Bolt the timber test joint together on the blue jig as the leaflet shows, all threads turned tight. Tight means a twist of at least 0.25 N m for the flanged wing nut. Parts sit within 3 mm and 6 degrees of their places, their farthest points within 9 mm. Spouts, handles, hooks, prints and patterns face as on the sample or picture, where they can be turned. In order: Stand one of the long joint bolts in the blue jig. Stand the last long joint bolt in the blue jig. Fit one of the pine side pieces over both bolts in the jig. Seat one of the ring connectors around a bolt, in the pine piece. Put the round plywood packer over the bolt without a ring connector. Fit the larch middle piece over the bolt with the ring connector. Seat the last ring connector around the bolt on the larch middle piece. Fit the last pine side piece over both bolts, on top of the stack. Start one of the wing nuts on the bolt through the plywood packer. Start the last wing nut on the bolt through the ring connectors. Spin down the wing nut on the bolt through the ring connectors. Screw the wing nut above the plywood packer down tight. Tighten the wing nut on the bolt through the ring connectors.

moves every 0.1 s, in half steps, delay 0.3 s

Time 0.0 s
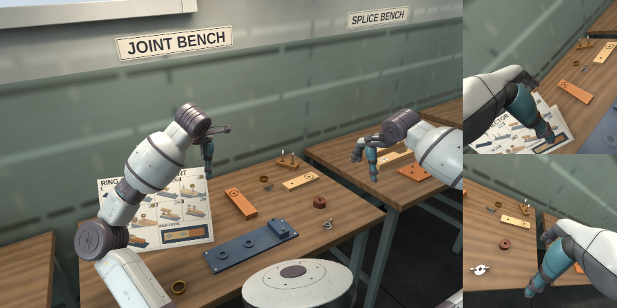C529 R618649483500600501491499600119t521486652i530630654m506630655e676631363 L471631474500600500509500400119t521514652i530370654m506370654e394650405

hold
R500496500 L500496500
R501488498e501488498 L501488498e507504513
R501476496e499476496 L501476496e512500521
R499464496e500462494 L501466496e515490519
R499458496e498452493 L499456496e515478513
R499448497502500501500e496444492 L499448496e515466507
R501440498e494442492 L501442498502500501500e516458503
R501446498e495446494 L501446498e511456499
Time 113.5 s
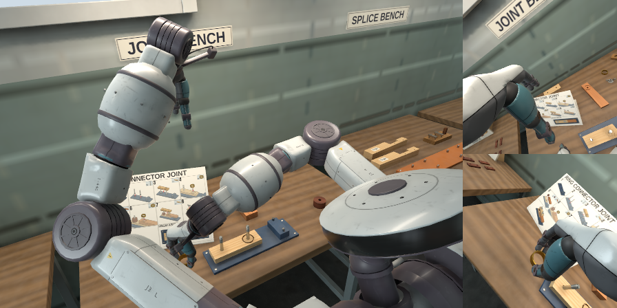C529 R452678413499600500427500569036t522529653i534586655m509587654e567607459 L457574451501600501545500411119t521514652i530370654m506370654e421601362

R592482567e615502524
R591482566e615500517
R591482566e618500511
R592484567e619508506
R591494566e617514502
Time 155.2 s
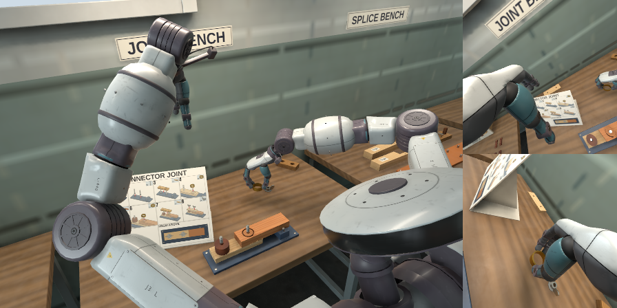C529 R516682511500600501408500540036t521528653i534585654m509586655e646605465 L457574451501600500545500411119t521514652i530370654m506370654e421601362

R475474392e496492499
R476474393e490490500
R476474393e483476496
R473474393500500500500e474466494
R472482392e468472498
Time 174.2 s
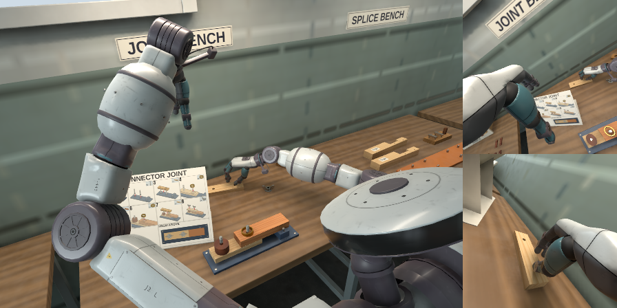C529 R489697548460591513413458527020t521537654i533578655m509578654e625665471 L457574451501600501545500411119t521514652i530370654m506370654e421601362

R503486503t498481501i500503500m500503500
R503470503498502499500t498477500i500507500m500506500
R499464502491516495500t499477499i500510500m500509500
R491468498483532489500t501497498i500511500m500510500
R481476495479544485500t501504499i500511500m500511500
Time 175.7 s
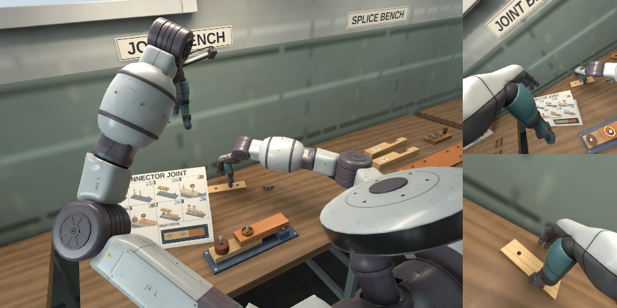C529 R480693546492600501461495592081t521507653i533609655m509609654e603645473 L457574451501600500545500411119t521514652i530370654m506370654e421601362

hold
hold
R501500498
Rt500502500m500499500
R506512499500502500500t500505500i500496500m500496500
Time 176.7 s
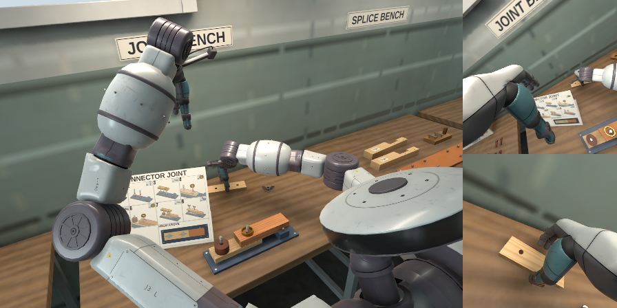C529 R479700545500600500481500598075t521511653i533607655m509607654e590644471 L457574451501600501545500411119t521514652i530370654m506370654e421601362

Ri500499500m500499500
Ri500499500
Rt500501500i500499500m500499500
Rt500504500i500497500m500497500
Rt500505500i500495500m500495500
Rt500505500m500495500
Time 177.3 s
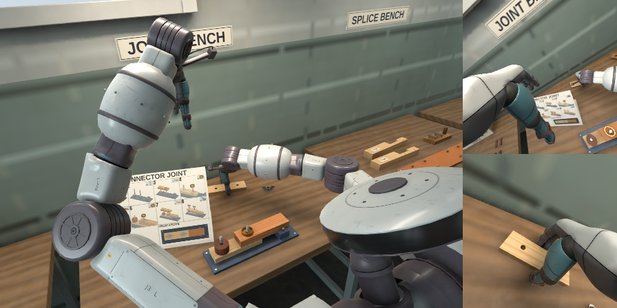C529 R480704545500600500481500598072t521512653i533605655m509605654e591648471 L457574451501600501545500411119t521514652i530370654m506370654e421601362

Rt500504500i500495500m500495500
Rt500504500i500495500m500495500
Ri500495500m500495500
Rt500503500i500495500m500495500
Rt500499500i500495500m500495500
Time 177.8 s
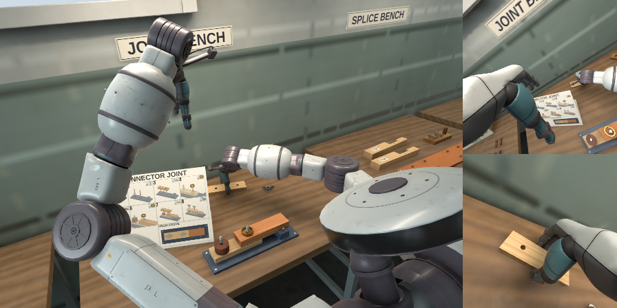C529 R480704545500600500481500598060t522518653i533599655m509599654e591648471 L457574451501600501545500411119t521514652i530370654m506370654e421601362

Rt500506499i500497499m500498499
Rt501516498i500494499m500495498
Rt502526495i499491498m500491497
Rt502525496i499489499
Rt502525495i499487498m499487497
hold
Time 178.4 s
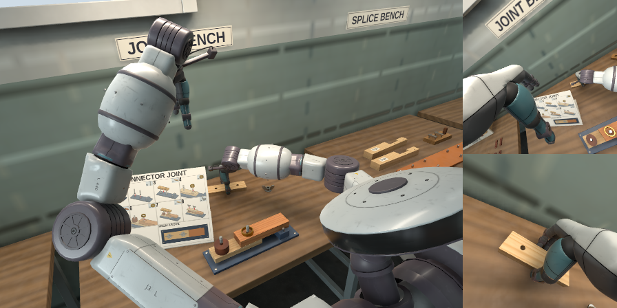C529 R480704545500600500481500598054t522520653i534594654m509594654e591648471 L457574451501600501545500411119t521514652i530370654m506370654e421601362

hold
R501482498500496500500
R504462495500488500500e517478504
R510448485500468500500e545472508
R520446470500448500500e571480511
R531446453499436502500e592488510
R539446439499432502500e596490509
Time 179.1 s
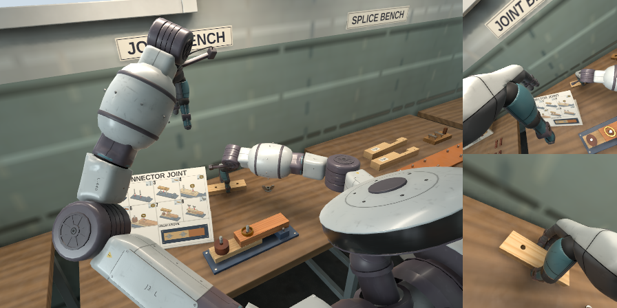C529 R480701544500600500478500597052t522521653i534594654m509594654e593646472 L457574451501600500545500411119t521514652i530370654m506370654e421601362

R544450430499432502500e597494504
R545456426499432502500e587498501
R543458424496432502500e581500496
R542460426496432502500
R542462429497430500500
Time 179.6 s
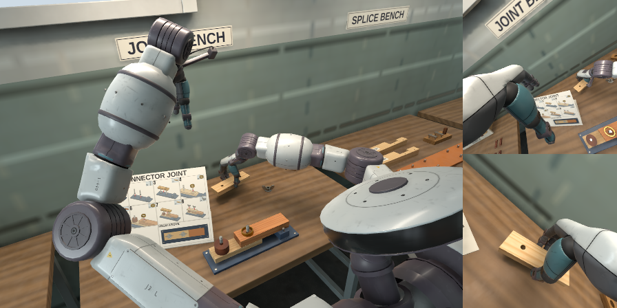C529 R488688532501600501431499573052t522521653i534594654m509594654e614642474 L457574451501600501545500411119t521514652i530370654m506370654e421601362

R543462432497430500500
R541462428496432499500
R538462428496432499500e521502496
R532466426497430500500e506502499
R527468426497430500500e494504501
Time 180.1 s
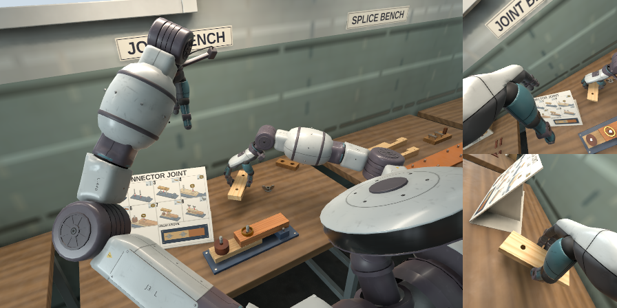C529 R499678513500600502402499521052t522521653i534594654m509594654e630643473 L457574451501600501545500411119t521514652i530370654m506370654e421601362

R518474424496432499500e480506502
R512476425497432497500e465502505
R505480424497430497500e458504504
R498484423498430499500e447502505
R488488423498432499500e437502505
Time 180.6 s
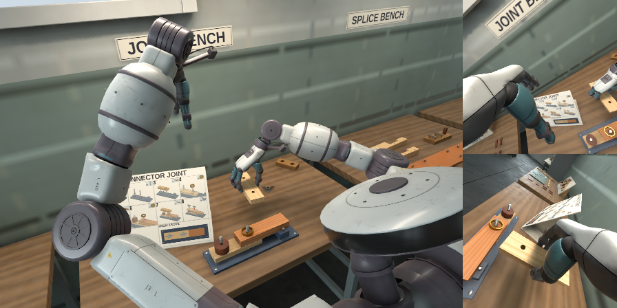C529 R506670494499600501407499462052t522521653i534594654m509594654e632644473 L457574451501600501545500411119t521514652i530370654m506370654e421601362

R483492422497432497500e428504503
R475496423497432497500e419504501
R468500422498430499500e410500499
R462504417498432499500e403500496
R458504412498432499500e401494492
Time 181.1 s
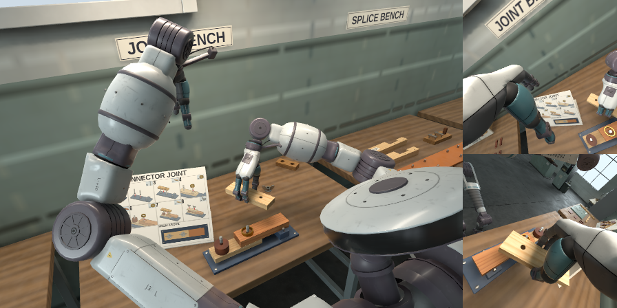C529 R506666475499600501445500416052t522521653i534594654m509594654e619645474 L457574451501600500545500411119t521514652i530370654m506370654e421601362

R457510413500432497500e404476489
R459516418500432497500e410458486
R468524435500434500500e423438487
R478530454500438500500e437430485
R489536476500458500500e465446489
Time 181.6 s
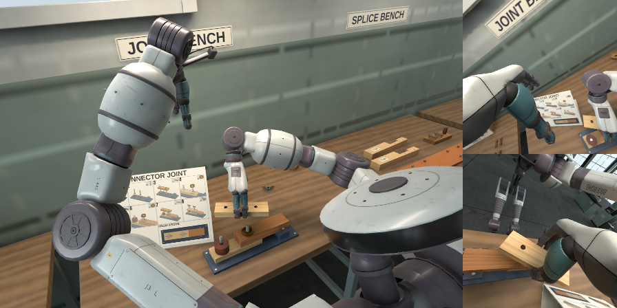C529 R496668454499600500503500400052t522521653i534594654m509594654e596644472 L457574451501600500545500411119t521514652i530370654m506370654e421601362

R494532488500478500500t500525495m500488497e479476494
R500522497e496500499
Re500502500
R502502501500500500500
hold
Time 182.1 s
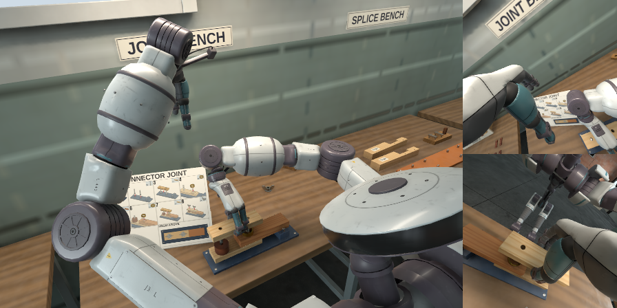C529 R491676443500600500545500411052t522521653i534594654m509594654e583631470 L457574451501600500545500411119t521514652i530370654m506370654e421601362

hold
R498498499e504470498
Rt502525496e504444495
Re503430493
Re499430489
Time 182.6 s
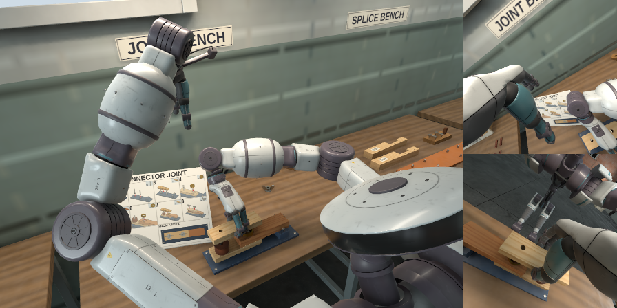C529 R491677443500600500546500411052t521521653i534594654m509594654e583632470 L457574451501600501545500411119t521514652i530370654m506370654e421601362

Re500430487
Re495428483
Re492430481
Re494434479
Re493452484
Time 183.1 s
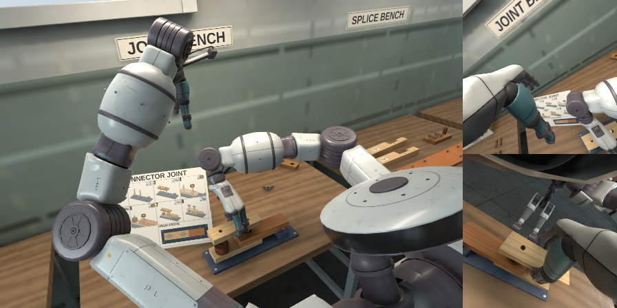C529 R491677443500600500546500411052t521521653i534594654m509594654e583616467 L457574451501600501545500411119t521514652i530370654m506370654e421601362

hold
Rt503525495i498487498
hold
hold
hold
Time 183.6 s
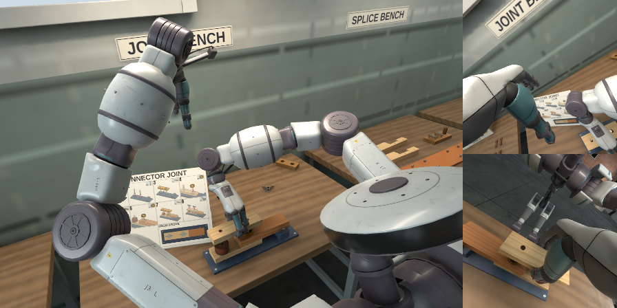C529 R491676443500600500546500411052t521521653i534594654m509594654e582602463 L457574451501600501545500411119t521514652i530370654m506370654e421601362

R500500500
R499504502
R497506503
R496508505500502500500
R497508503
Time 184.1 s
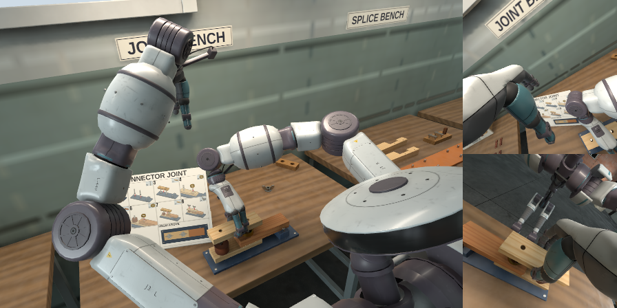C529 R491677443500600500546500411052t522521653i533594655m509594654e582603463 L457574451501600501545500411119t521514652i530370654m506370654e421601362

R499508502
R500508500
R500508500e496500499
R500510500e496500499
R500510500e497502500
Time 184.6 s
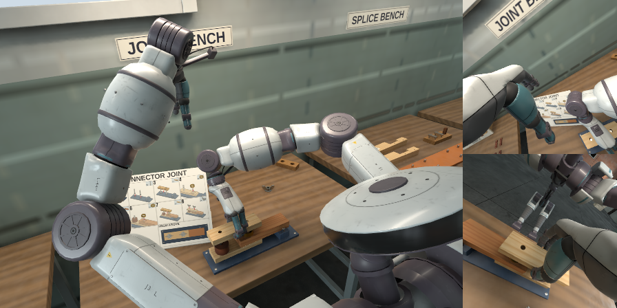C529 R490679444500600500545500411052t522521653i533594655m509594654e581604464 L457574451501600501545500411119t521514652i530370654m506370654e421601362

R500510500e499506502
R500510500e499506502
R500510500e499506502
R500510500e497502500
R500510500
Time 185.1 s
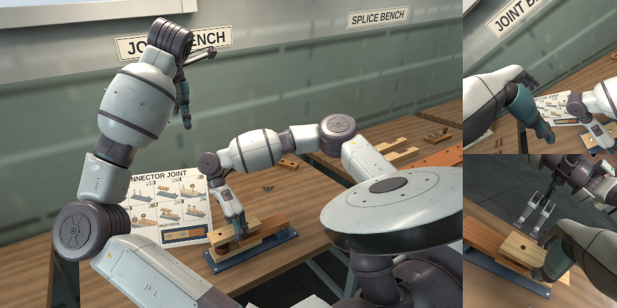C529 R490682444500600500545500411052t522521653i533594655m509594654e581605464 L457574451501600501545500411119t521514652i530370654m506370654e421601362

hold
hold
hold
R501504498
R501508498500498500500
R500514500
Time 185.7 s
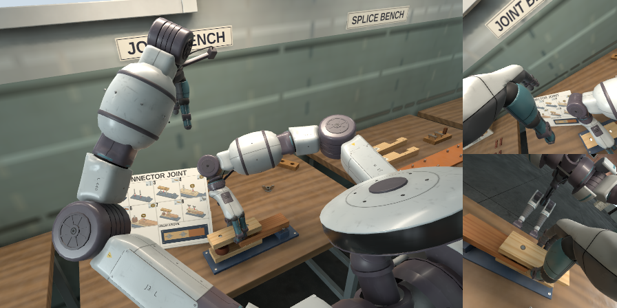C529 R490684444500600500545500411052t522521653i533594655m509594654e581606464 L457574451501600501545500411119t521514652i530370654m506370654e421601362

R500518500
R500520500
R502522501
R502522501
hold
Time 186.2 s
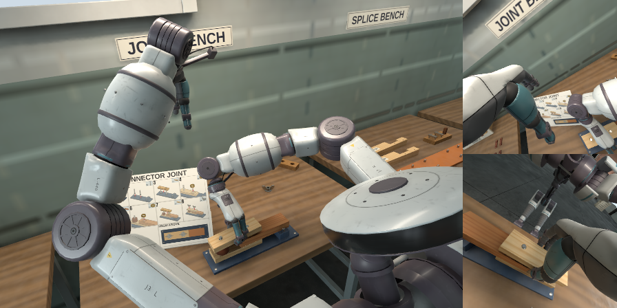C529 R490686444500600500546500411052t522521653i533594655m509594654e580608464 L457574451501600501545500411119t521514652i530370654m506370654e421601362

hold
hold
R500498503498500499500e497494497
R500486503e497484495
R499484502e500490497
Re501494498
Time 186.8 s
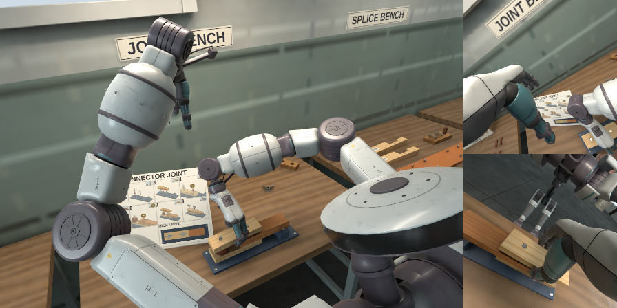C529 R490687444499600500546500411052t522521653i533594654m509594654e580608465 L457574451501600501545500411119t521514652i530370654m506370654e421601362

hold
hold
hold
R500504503493500505500
R503508503490498510500
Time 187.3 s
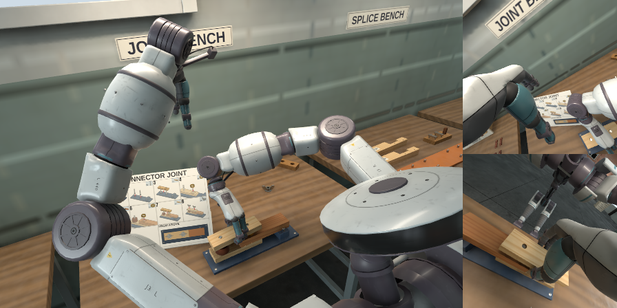C529 R490685444500600499546500411052t522521653i533594655m509594654e580607464 L457574451501600501545500411119t521514652i530370654m506370654e421601362

R505514504492498509500
R502516501496500505500
R498518499
R498520499
R500520500
